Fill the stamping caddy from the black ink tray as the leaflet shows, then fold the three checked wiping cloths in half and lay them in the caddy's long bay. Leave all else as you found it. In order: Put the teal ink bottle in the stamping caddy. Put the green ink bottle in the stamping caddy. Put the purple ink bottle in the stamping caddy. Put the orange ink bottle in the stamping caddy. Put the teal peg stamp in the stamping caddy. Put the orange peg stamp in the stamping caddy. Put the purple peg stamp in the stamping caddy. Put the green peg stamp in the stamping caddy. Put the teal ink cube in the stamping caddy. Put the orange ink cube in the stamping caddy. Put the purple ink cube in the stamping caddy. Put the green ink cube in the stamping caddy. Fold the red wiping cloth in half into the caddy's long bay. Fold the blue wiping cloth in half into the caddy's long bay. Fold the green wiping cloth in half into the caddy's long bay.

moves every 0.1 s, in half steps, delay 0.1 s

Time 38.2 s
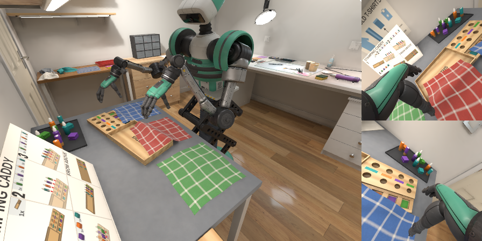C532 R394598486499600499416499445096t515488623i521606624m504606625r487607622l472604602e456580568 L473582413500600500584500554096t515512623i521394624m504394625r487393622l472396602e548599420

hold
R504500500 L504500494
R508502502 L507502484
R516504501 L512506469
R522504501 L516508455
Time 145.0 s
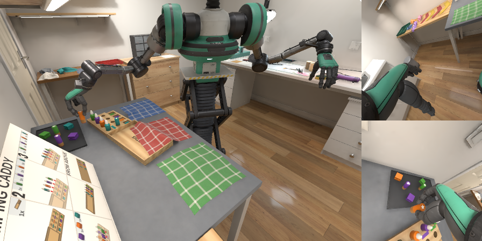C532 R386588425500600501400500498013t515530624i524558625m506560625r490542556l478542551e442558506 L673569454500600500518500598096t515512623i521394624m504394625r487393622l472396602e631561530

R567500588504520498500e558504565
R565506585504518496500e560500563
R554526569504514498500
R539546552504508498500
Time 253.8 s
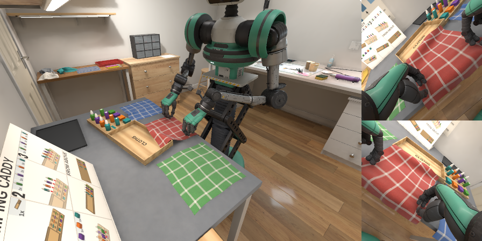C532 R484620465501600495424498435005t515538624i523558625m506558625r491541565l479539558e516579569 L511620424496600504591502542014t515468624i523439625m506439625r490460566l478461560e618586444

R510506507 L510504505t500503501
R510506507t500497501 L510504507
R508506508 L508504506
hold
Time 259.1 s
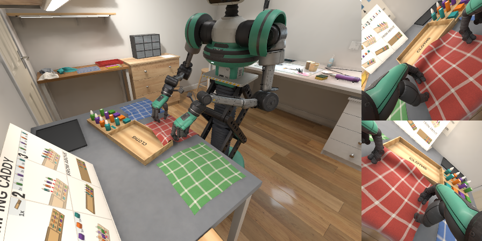C532 R472620457502600495424498435030t515523625i524568625m507567625r491540566l479539559e509582559 L499620415496600504591502542029t515477625i523433625m506432625r490460566l478461560e605587439

Ri500496500m500495500 Lt500497500i500505500m500505500
Ri500496500m500495500 Lt500498499i500505500m500505500
Rt500501500i500496500m500495500 Li500505500m500505500
Ri500496500m500495500 Li500505500m500505500
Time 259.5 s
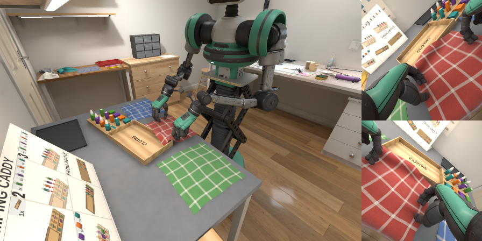C532 R471620457502600495424498435026t515521625i524563625m507562625r491540566l479539559e509582559 L499620415496600504591501542022t515477625i523440626m506439625r490460566l478461560e605587439

Ri500496500m500495500 Li500505500m500505500
Ri500496500m500495500 Li500505500m500505500
Ri500495500m500494500 Li500506500m500505500
Ri500495500m500494500 Li500506499m500505500
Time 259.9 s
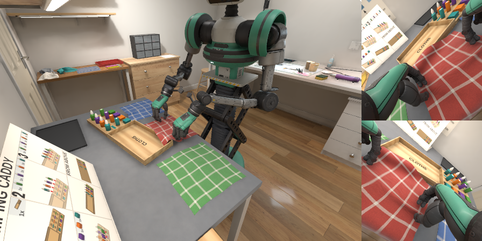C532 R471620457502600495424498435022t516521625i524558625m507557626r491540566l479539559e508582559 L499620415496600504591502542016t515475624i524445626m506443625r490460566l478461560e605587439

Ri500495500m499494500 Li500506499m500505500
Ri500495500m499500500 Li500505499m500505500
Ri500495500 Lm500505500
Ri500495499 Lm500505500
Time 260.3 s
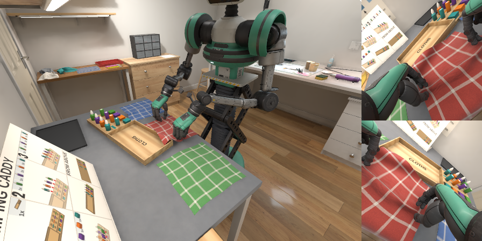C532 R471620457501600495424498435016t515521625i524552626m506553626r491540566l479539559e509582559 L498620415496600504591502542009t515475624i524453625m506449625r490460566l478461560e605587439

Rt500506499i500499499m500498499 Lt500495500m500501499l501500499
Rt500510499i499498499m500495499r499501499l500500499 Lt501490499i499503499m499503498r500500498l501500498
Rt501514498i499498499m500493498r500500497l500500497 Lt501487497i498504498m499504497r500500497l501500497
Ri499497499 Lt501488497i498504498
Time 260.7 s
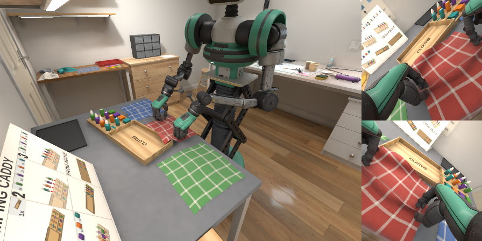C532 R471620457502600495424498435009t515527624i523549625m506553625r490540565l479539559e509582559 L499620415496600504591502542003t515471624i523454624m506451624r490460565l479461559e605587439

Rt501510498i499496499m500495498r500500497 Lm500504499r500500497l501500497
Rt500508498r500500497l501501498 Li499503499r500500497
Ri499497499m500497499l501501498 Ll500500498
Rt500508499i499497499r500500497l501501498 Lr500500497l500500498
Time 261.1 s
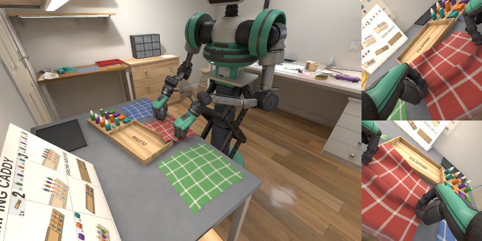C532 R472620457502600495424498435000t516532623i523546624m506547623r490540562l479540556e509582559 L499620415496600504591502542000t515468623i523455624m506453624r490460562l479461556e605587439

Rr500500497l500500498 Lt501491498m500503499l500500498
Rt500509498m499497499l500500498 Lr500500497l500499498
Ri500496498m499496499r500501498l500500498 Ll500499498
Rl500501498 Lt500490498m499504499r500499498
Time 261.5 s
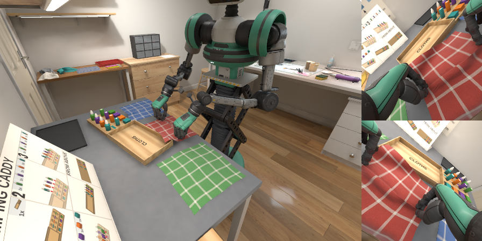C532 R472620457502600495424498435000t516532624i522546624m507547624r491540559l479540553e509582559 L499620415496600504591502542000t515469624i523455624m506454624r491460559l479461553e605587439

Ri500498499m500497499 Lt500491498i500502499m499503499
R498506500t500505499i500505501m500505500r500499502l500500502 Lt500494499i501495501m500496500r500500502l500500502
Rt500501500i501512502m500513501r500499506l500499503 Lt500498500i501487502m500488501r499500505l500501506
Rt499500501i500515502m500515502l501498507 Lt499500501i500489501m500485501l500501505
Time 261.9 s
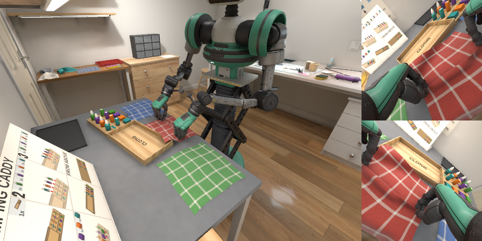C532 R472620457502600495424498435000t516532624i524546624m506546624r491541558l479541552e509582559 L499620415496600504591502542000t516468624i524454624m506453625r491460558l479460552e605587439

Rt499499501i500513501l500499504 Li500488501m500486501r500500503
Rm500507501r500500502l500500503 Li500493500m500489500r500500502l500500502
Rm500505500r500500502l500500502 Lt499502500r500500502
Rm500505500 Lm500498500r500500502
